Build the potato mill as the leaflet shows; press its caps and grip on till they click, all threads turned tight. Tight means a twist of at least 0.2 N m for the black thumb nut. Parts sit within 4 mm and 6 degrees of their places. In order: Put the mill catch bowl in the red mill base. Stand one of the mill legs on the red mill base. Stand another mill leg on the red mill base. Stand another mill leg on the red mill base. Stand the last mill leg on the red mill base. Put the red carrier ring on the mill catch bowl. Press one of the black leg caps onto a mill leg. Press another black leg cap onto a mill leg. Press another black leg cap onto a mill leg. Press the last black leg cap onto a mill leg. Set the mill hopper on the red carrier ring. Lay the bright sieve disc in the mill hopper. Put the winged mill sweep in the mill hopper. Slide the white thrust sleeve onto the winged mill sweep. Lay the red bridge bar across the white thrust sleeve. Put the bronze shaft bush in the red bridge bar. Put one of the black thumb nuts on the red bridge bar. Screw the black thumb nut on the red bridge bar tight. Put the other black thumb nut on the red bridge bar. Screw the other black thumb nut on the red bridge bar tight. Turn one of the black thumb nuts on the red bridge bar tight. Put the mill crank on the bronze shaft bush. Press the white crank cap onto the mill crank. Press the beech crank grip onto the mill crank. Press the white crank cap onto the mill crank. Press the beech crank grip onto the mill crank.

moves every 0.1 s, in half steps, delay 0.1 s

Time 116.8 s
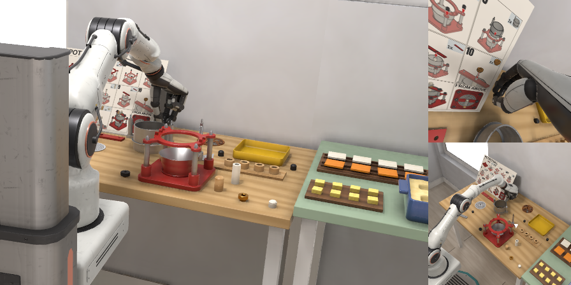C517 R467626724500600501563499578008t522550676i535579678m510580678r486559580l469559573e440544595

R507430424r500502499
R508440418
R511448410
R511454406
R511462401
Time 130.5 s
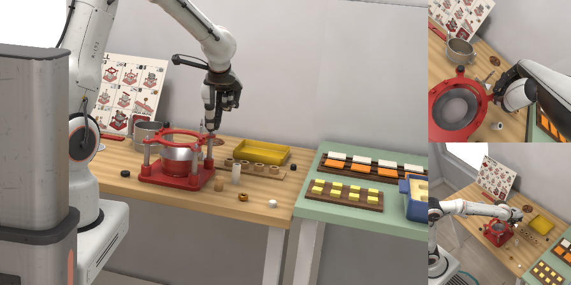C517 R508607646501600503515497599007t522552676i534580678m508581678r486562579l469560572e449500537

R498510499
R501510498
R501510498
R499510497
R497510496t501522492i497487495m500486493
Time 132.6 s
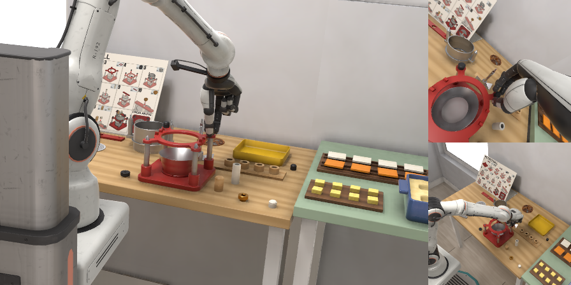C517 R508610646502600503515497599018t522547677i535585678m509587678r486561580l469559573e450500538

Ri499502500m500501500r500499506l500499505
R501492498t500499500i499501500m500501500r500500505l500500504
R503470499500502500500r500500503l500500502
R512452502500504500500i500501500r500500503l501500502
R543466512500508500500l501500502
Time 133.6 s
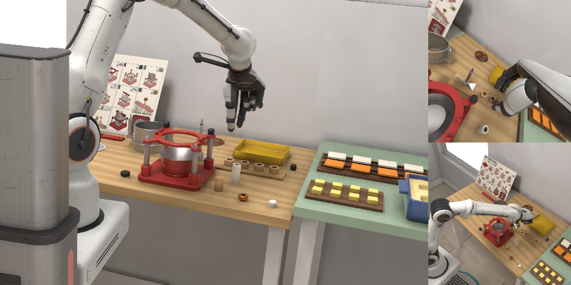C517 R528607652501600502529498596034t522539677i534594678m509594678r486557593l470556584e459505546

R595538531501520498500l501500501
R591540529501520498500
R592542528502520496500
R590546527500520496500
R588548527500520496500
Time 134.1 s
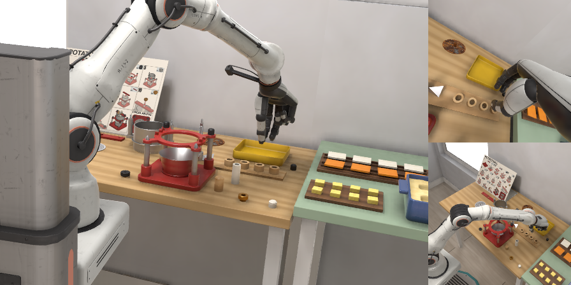C517 R554617661499600500546500589034t522539677i534594678m509594678r486557594l470556585e475519559

R580548528502520496500
R570546522502516496500
R555544516502514496500
R534534512502510496500
R517524507502506496500
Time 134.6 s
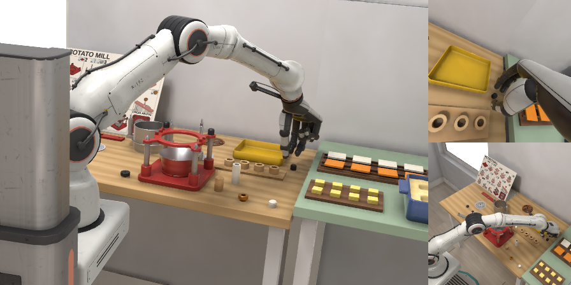C517 R574631667499600499560501580034t522539677i534594678m509594678r486557594l470556585e487539569

R506512501502504496500
hold
R498498499
hold
hold
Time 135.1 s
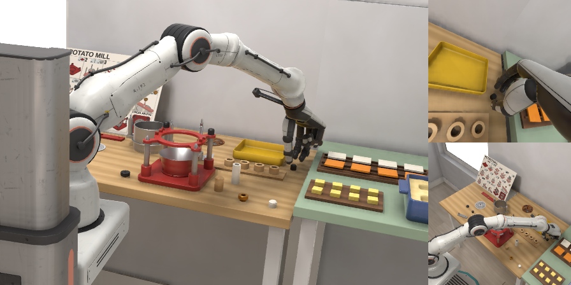C517 R577634668500600500563500578034t522539677i534594678m509594678r486557594l470556585e488542570

hold
R498496499
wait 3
R500506500501500498500
R502514501
R501522498
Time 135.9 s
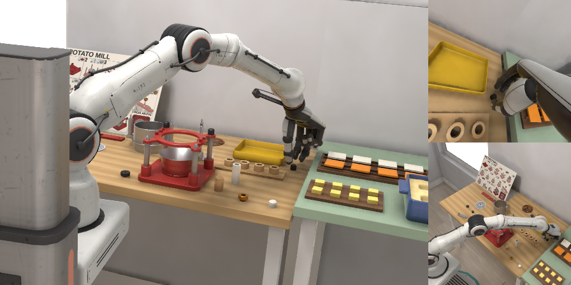C517 R577635668501600500563499578034t522539677i534594678m509594678r486557594l470556585e488542570

R499520497
R496518498
R498512499
R498506499
hold
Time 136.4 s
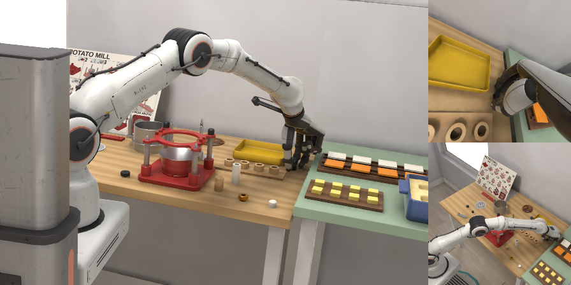C517 R578641668501600500563499578034t522539677i534594678m509594678r486557594l470556585e489545571

hold
Rt499504500i500495500m500494500
hold
Rt500505500i500495500m500494500
Rt500505500i500495500m500494500
Rt500505500i500495500m500494500
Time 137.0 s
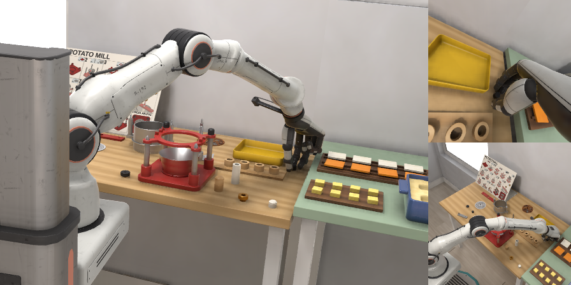C517 R578641668501600500563499578026t521542677i534589678m509589678r486557594l470556585e489545571

Rt500505500i500495500m500494500
Rt500506500i500495500m500494500
Rt500506500i500495500m500494500
Rt500507499i500495500m500494499
Rt500504499i500499500m500498499
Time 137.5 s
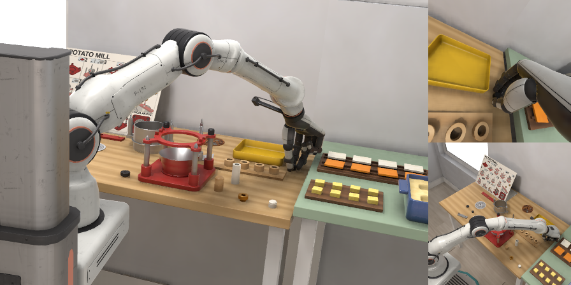C517 R578640668501600500563499578013t521546678i534582678m509580679r486557594l470556585e489545571

Rt501517495i498494498m499494497r500500497l500500498
Rt503529490i497488495m499488494r500500496l500500496
Rt504537485i496483493m499484491r500500496l501500496
Rt504535486r500500496l501501496
Rt504535486i496481492m499484492r500500496l501501496
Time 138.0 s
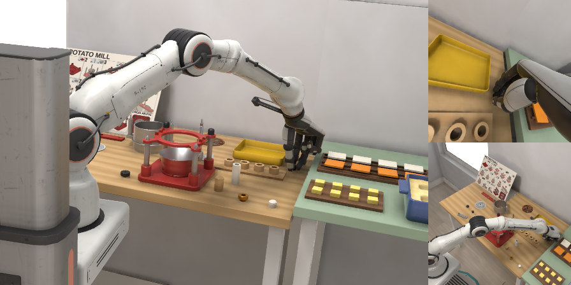C517 R578641668501600500563499578008t521550677i534581678m509577678r486557590l470556581e489545571

Rr500500496
Rr500501496l500501497
Rr500501496l500501497
hold
R494486494500502500500r499501496l500501497
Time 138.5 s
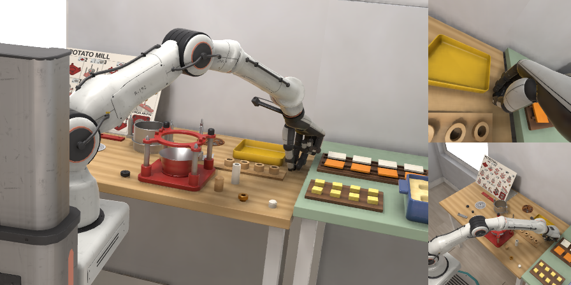C517 R578641668501600500563499578007t521550677i534581678m509577678r486558584l470558576e489545571

R485462490501506498500
R469440478501508498500
R447432464500510500500r500502498l500501499
R432440454500514500500
R424446447498514499500
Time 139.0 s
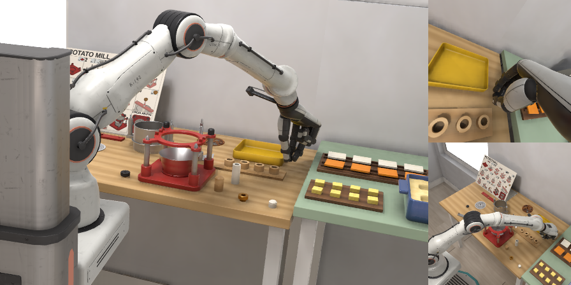C517 R571631664502600501567498574007t521550677i534581678m509577678r486559580l469559573e483532566

R421452445497514501500
R419456444497514501500
R417460443496514503500
R416462441496514503500
R416464441496514503500
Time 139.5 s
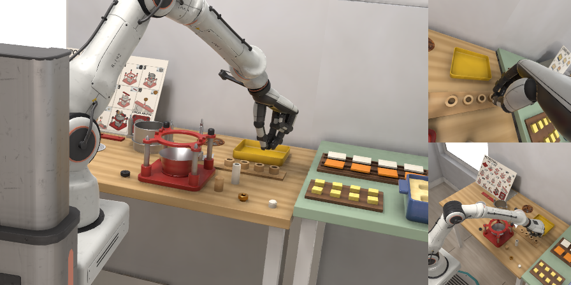C517 R548617647503600502578496562007t521550677i534581678m509577678r486560579l469560572e461507550

R416466441496514503500
R415468440497514501500
R415470440497516501500
R415472440496516503500
R415474440496514503500
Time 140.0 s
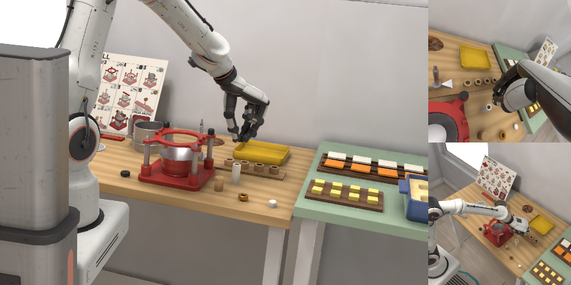C517 R528609633504600503585495552007t521550677i534581678m509577678r486560579l469560572e446499536

R416478441496514503500
R418482441496514503500
R427488446498512504500
R436496454498510504500
R452504467496508503500
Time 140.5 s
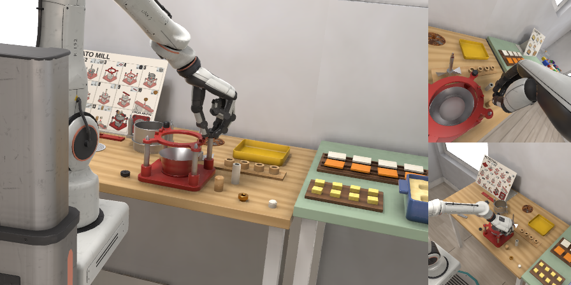C517 R506604617504600503591495540007t521550677i534581678m509577678r486560579l469560572e432495516

R467512477496506503500
R482512488
R494506494
hold
R500500500499502502500
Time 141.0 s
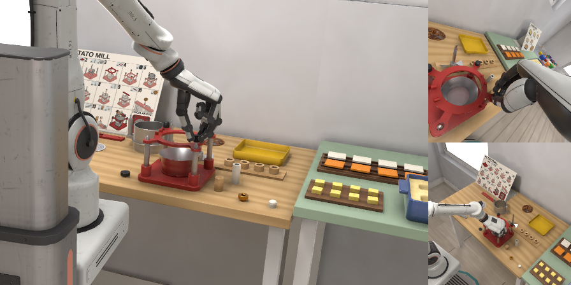C517 R499605611504600502593496536007t521550677i534581678m509577678r486560579l469560572e429495510

hold
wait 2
R501498498
hold
hold
Ri496480492m499485493r499501500
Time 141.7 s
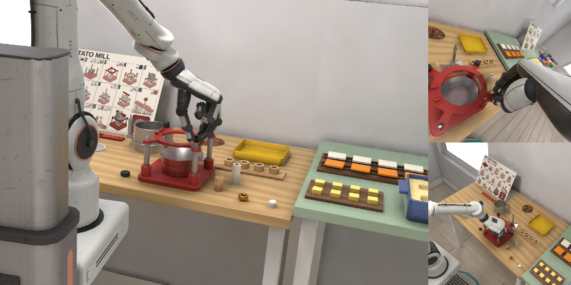C517 R499605611503600501594497535007t521550677i534581678m509577678r486560579l469560572e429495511

hold
hold
R500500500
hold
R500500500
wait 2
R500502500
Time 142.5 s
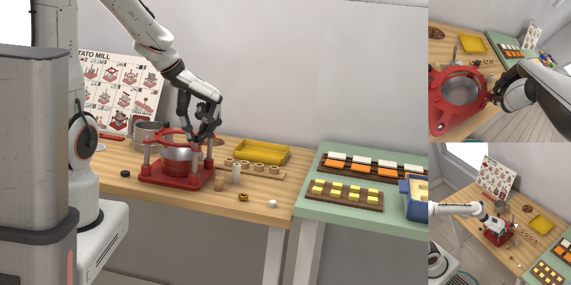C517 R499606612503600501593497535007t521550677i534580678m509577678r485561580l469560572e430495511

R500506500
R499510497
R499510497
R500510500
R500510500
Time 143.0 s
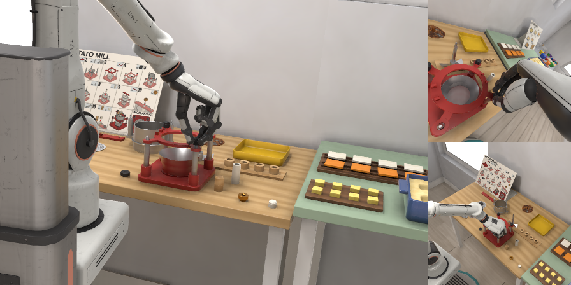C517 R498608611503600501594497535007t521550677i534580678m509577678r485561580l469560572e430495512

R500510500
R501508498
R501508498
R498512499
R498516499498500499500
